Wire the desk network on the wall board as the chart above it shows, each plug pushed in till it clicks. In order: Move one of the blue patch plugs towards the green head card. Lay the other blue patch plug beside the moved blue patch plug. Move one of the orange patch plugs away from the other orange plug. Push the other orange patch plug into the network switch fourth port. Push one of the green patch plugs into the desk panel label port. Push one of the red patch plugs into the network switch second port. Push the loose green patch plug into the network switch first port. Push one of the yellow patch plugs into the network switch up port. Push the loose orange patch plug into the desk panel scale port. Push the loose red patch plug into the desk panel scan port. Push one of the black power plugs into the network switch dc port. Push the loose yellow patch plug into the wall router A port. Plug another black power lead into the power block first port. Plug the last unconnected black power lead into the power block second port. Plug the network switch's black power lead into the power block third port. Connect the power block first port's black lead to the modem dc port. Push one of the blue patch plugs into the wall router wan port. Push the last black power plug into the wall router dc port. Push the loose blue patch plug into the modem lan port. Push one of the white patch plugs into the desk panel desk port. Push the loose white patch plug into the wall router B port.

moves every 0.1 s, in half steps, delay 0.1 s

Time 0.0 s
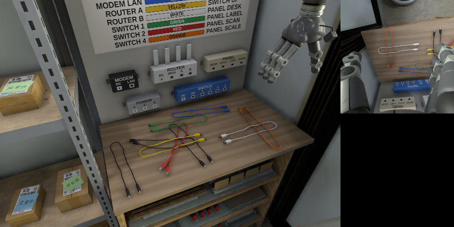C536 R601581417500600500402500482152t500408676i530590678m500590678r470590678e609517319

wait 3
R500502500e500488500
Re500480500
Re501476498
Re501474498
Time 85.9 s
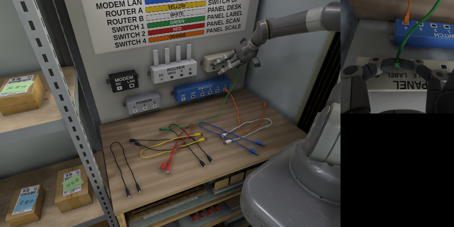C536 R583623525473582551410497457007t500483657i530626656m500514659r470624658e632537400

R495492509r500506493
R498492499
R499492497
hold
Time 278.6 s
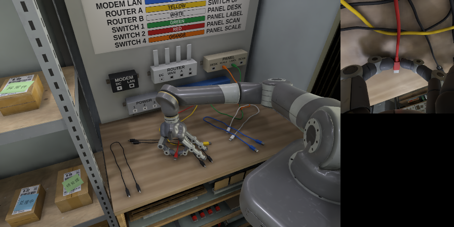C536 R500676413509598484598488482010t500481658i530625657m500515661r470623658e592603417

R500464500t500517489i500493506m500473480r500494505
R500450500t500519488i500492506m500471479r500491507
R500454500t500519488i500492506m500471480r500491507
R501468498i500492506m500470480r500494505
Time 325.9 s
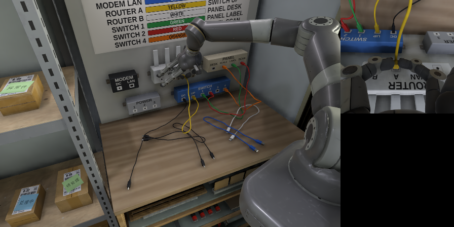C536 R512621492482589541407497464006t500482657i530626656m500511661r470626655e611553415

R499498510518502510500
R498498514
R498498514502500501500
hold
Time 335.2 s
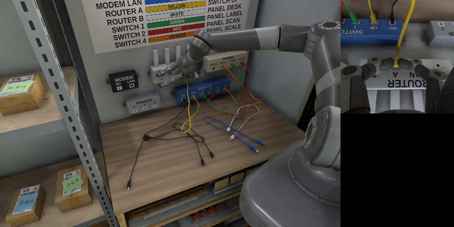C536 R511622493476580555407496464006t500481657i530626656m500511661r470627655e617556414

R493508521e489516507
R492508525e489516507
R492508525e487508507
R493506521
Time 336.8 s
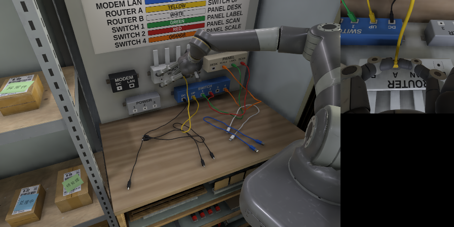C536 R511622494474580554407495463006t500481658i530626656m500511661r470628654e617557414

Rt500496500m500503500r500501499
Rt500495500m500504500
Rt500493500i500499501m500510499r500500501
Rt500497500m500510499r500498503
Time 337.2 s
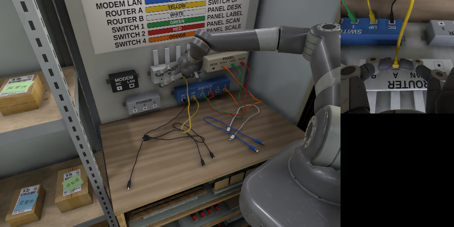C536 R511622495475580554407495464013t500478658i530626656m500514661r470629652e617557414

Rt500501500m500505499r500496504
Rm500501500r500496504
R499500502r500498502
R499500502
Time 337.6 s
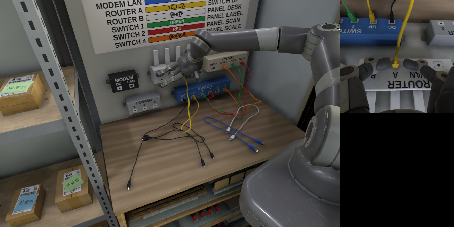C536 R511622494474580554407495463023t500476657i530625657m500522660r470627655e617557414

R499498502
R501494498r500498502
R504490493
R509476478
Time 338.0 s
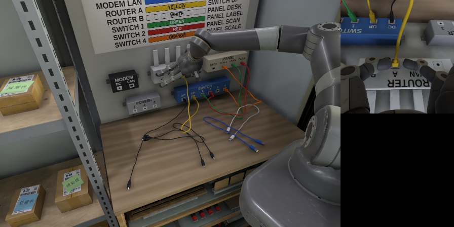C536 R511621494475580554407495463022t500477658i530625657m500522660r470626656e617557414

R514464462r500497502e521476486
R517460445498502499500r500499501e529472480
R512466435496500499500e525468481
R491490434492500498500r500501499e505476491
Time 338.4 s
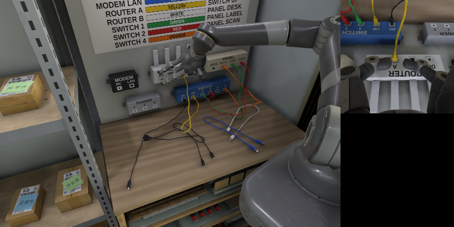C536 R514614484475581554407495464022t500477658i530625657m500521660r470624657e622551411

R469518438489498496500e479490506
R446546443485488493500e458510520
R432562449482476490500r500503497e449526528
R427570452482456490500e451540529
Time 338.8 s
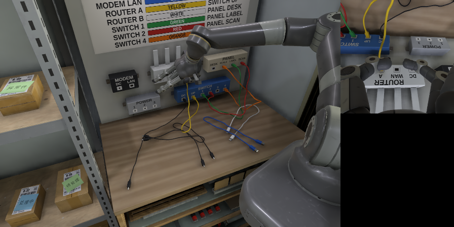C536 R506620471475586545409495459022t500477658i530625657m500521660r470621660e619549412

R425570451484438491500
R429568451485428489500e446514519
R431564453487424488500r500504496e424480514
R430562457490426486500e410484514
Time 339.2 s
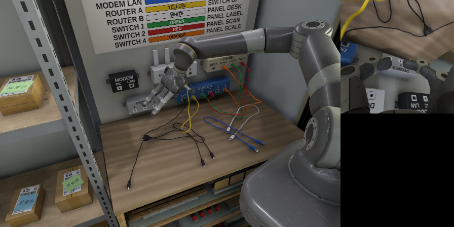C536 R489636459468593520438495421022t500477658i530625657m500521660r470622659e606555417

R430564457492428485500
R430566455495442484500
R432564456497460484500
R436558457497478484500e401530501
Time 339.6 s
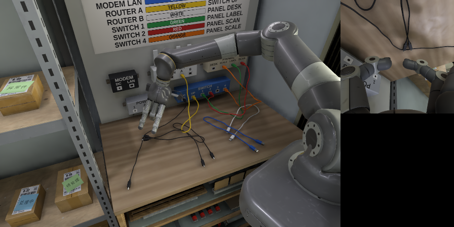C536 R474650449475597500482495402021t500477658i530625657m500521660r470622659e584557420

R445552462498492487500e415530497
R458540474499498489500e435520492
R474526483500500494500e454512494
R486510491e480508498
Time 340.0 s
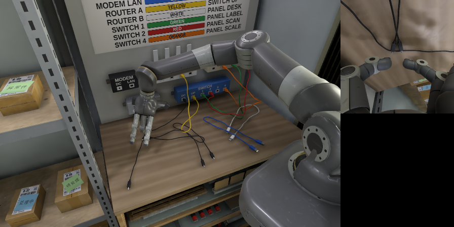C536 R463661442485599496489494401021t500477658i530625657m500521660r470622659e565563420

R497502497
hold
R500500500
hold
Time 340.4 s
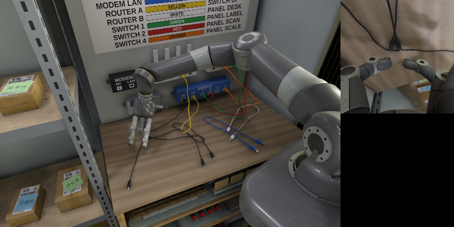C536 R462662441485599496489495401021t500477658i530625657m500521660r470622659e563563419

R499506497501498498500
R498514493499494496500
R496526486498490493500
R496536480498486493500
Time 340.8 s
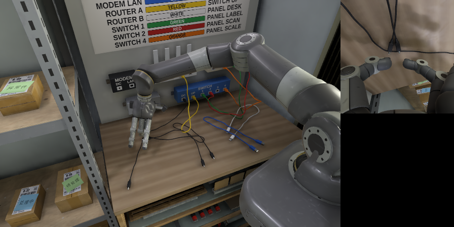C536 R461664440488599496492495401021t500477658i530625657m500521660r470622659e561564419

R496538480498484493500
R498534487498488493500
R498526493499494496500
R499520496
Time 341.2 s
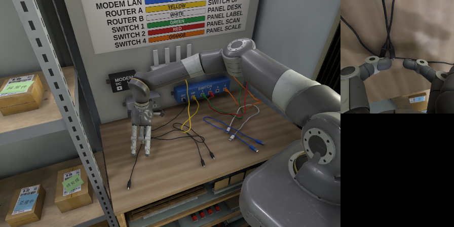C536 R461672436493600493501493400021t500477658i530625657m500521660r470622659e555568418

R501512498
R502508501
R503504499
R504504495t500500501
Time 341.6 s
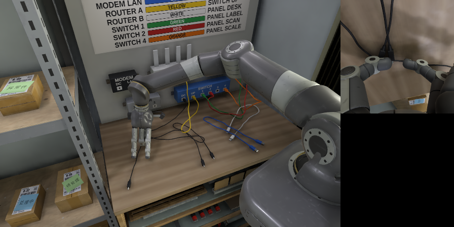C536 R461674436494600493502493400021t500477657i530625657m500521660r470622659e554569418

R505504489e510506503
R507504483t500499502
R509506478
R509508471
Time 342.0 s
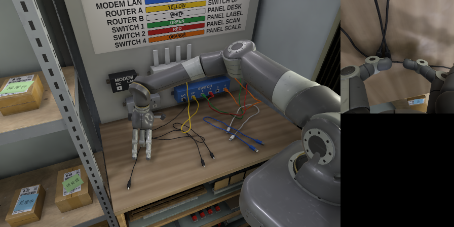C536 R462674434493600494501494400021t500477657i530625657m500521660r470622659e556569418

R510510468
R511512466t500499502
R509512465
R507512464
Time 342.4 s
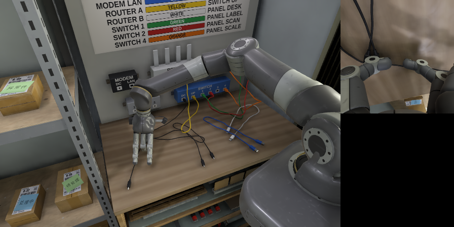C536 R463675427493600494501494400022t500477658i530625657m500521660r470622659e558567419

R505512472t500500501e506508502
R503510482e506510502
R501496496t500500501e504502501
R499480504e502494501
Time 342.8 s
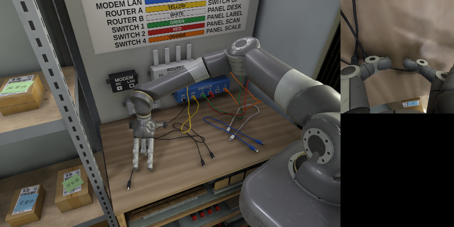C536 R464676422494600494502494400022t500477659i530625657m500521660r470622659e559567419

R500474506t500500499
R501478509
R498476520499504502500
R496470534499508502500
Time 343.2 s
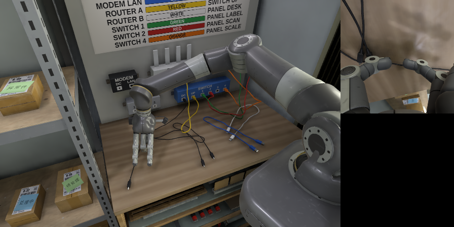C536 R464671424493600493501493400022t500477658i530625657m500521660r470622659e560565419

R496472547499516504500
R493480555498526506500
R492484558500530506500e510510503
R493486556500528506500
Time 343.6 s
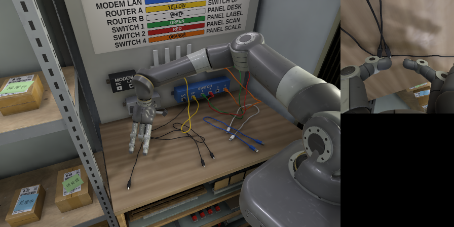C536 R463665435489599494486492401022t500477658i530625657m500521660r470622659e561564419

R495490544500522506500
R496494532501516504500
R499496516
hold
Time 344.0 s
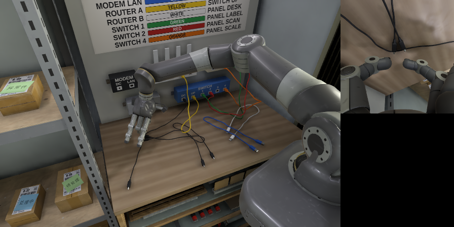C536 R461663444485599496471491405022t500477658i530625657m500521660r470622659e562565419

R500500500
hold
hold
R499504496501496498500
R497512489501490496500
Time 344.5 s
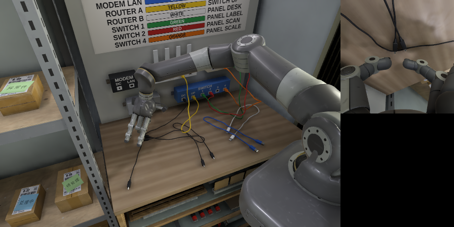C536 R461663444485599496471492405022t500477658i530625657m500521660r470622659e562565419

R495522477504482495500
R495532469504476493500
R495534469504474493500
R496532474504478493500e476512495
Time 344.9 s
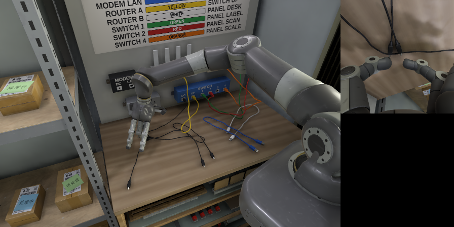C536 R461668440489599496484494402022t500477658i530625657m500521660r470622659e558566419

R497524482502486494500e489516496
R500520494501494498500e490514499
R501516498
R500510500
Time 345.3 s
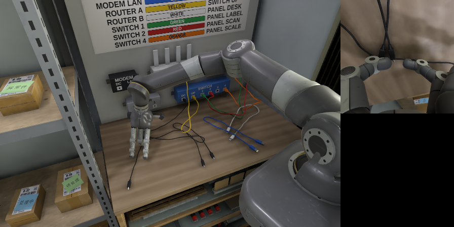C536 R460674436493600497495497400022t500477658i530625657m500521660r470622659e555569418

Rt500500501
hold
hold
R502506494t500499502
R504506489
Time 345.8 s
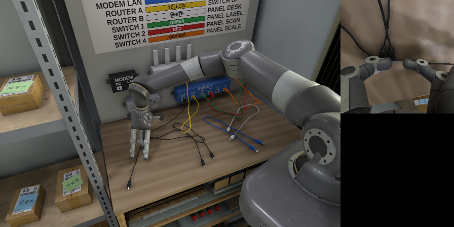C536 R460675436493600497495497400021t500478657i530625657m500521660r470622659e554569418

R505508485
R505510485t500499503
R506512481t500499503
R507514477t500499503
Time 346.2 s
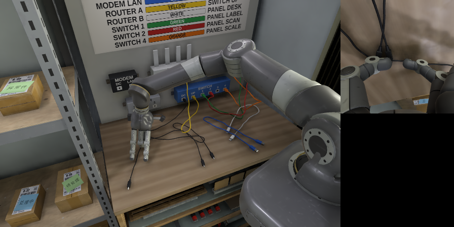C536 R461675434493600498495498400021t500477657i530625657m500521660r470622659e555568418

R508516473
R508516469
R505518464
R502516465t500498504e506510502
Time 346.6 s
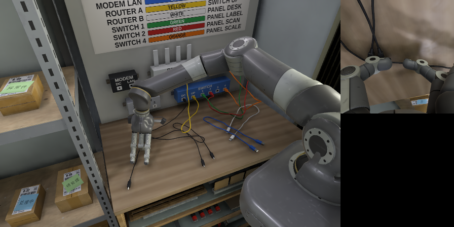C536 R462675429493600499495498400020t500478657i530625657m500521660r470622659e557567418

R501514463t500499503e506510502
R500512466e502506501
R499512477t500501500e502510501
R500506487
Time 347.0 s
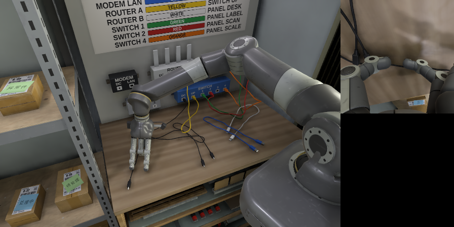C536 R462676422493600499495498400023t500476660i530625657m500521660r470622659e557567418

Rt500501499
hold
hold
Rt500500499
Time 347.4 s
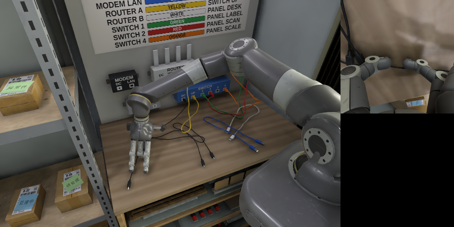C536 R462677420493600497495497400022t500476659i530625657m500521660r470622659e557568418

R502498501t500500499
R500490500
R501480503
R505470512503504499500
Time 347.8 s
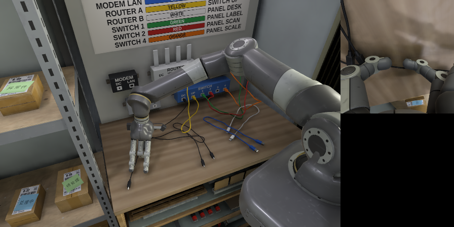C536 R462676420493600497495497400021t500477658i530625657m500521660r470622659e557567418

R510464528505510497500
R516470549508514494500
R523478568509520492500e501482498
R527482575511522491500e499486497
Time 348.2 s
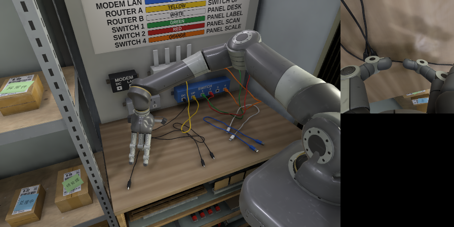C536 R464669427495600501488501401021t500477658i530625657m500521660r470622659e558561418

R529482580512524489500e491484495
R528482578512524489500e485484493
R528484578512524489500e481490494
R527484580510524487500e475498492
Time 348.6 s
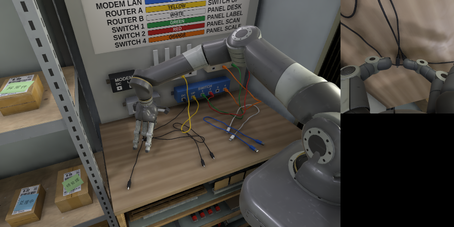C536 R471665444504599509471510405021t500477658i530625657m500521660r470622659e557558417

R526486577510524487500
R521496561509520490500
R517508545507514492500
R511522526504508495500
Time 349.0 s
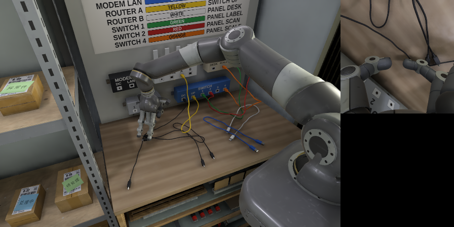C536 R477663461514598515456519412021t500477658i530625657m500521660r470622659e552558416

R501530509
R500524500
R500512500
R502506501502500501500
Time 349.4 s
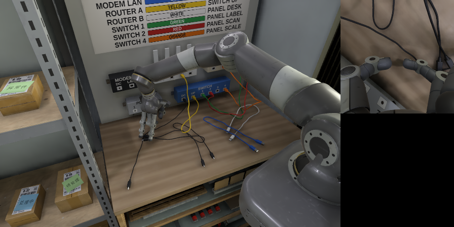C536 R478668464517597515453522414021t500477658i530625657m500521660r470622660e549562415

R502506501
R508504500
R515502498
R520500498
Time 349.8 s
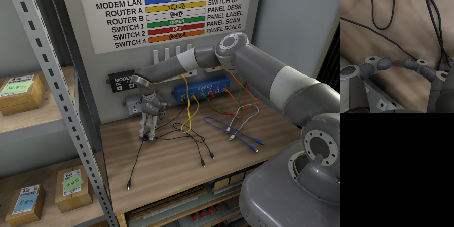C536 R479669464517597516453522415021t500477658i530625657m500521660r470622660e549562415

R521500500e523498507
R521502498
R520504498
R514502494r500502498
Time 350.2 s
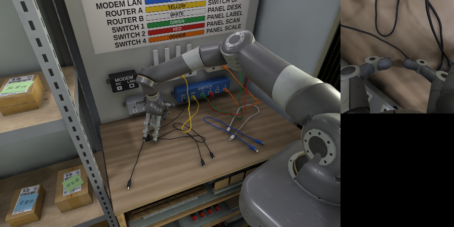C536 R483670464517597516453522415021t500477658i530625657m500521660r470622659e554561417

R512502489r500503498
R509500478r500505496
R508500469r500503497
R509500463
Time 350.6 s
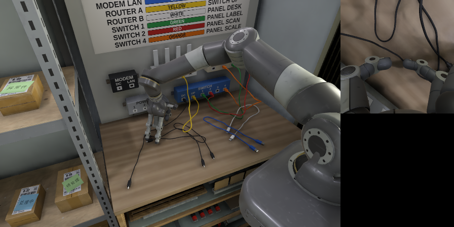C536 R486670461517597516453522415021t500477658i530625657m500521660r470624658e557559417

R511500459e518490503
R512500455r500503497
R510500455
R507498471
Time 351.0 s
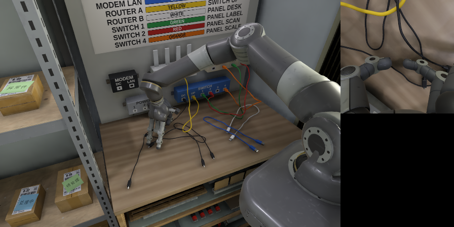C536 R488670452517597516453522415021t500477658i530625657m500521660r470622660e561556418

R504496489
R501488498
R496480499
R484472497496500505500
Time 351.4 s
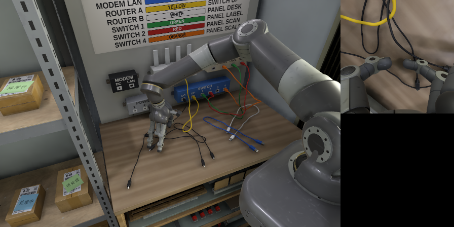C536 R489669448517597516453522415021t500477658i530625657m500521660r470622659e562554418

R467470498492498512500
R446478498490496520500e513516506
R428488496485494527500e510534509
R420494496482496530500e505546510
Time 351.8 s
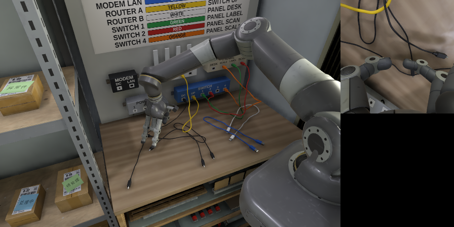C536 R482663448508599512453514413021t500477658i530625657m500521660r470622659e564554418

R421496496485496529500e500548508
R439498495488498524500e498538506
R459498498493500517500e503526503
R480498498497500510500
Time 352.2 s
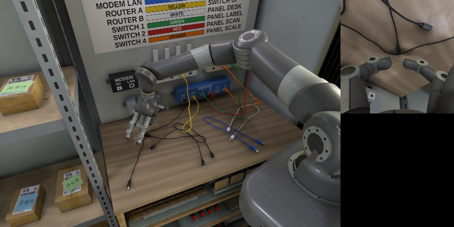C536 R465662446488599500454494411021t500477658i530625657m500521660r470622659e563563419

R494500500
hold
R500500500
R503502499499498502500
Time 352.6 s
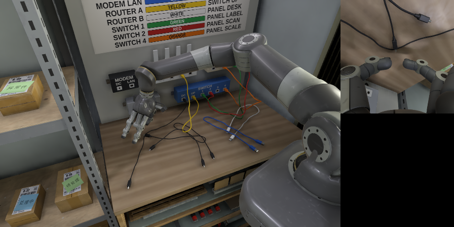C536 R462662446484599499455491411021t500477658i530625657m500521660r470622659e563565420

R507512498499492502500
R512528495500484500500
R516546495500478500500
R516556495500478500500
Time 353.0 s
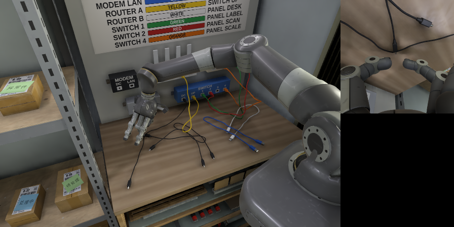C536 R463665446484599497461491409021t500477658i530625657m500521660r470622659e565566420

R512552495500486500500e506532502
R504538499e505528504
R502524501500498500500
R500512500
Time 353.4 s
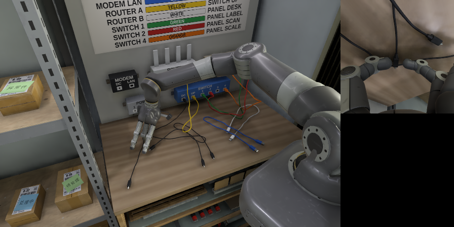C536 R466676445484599495471491405021t500477658i530625657m500521660r470622659e565573421

R501506498
hold
hold
Rt500504500m500495500r500502498
hold
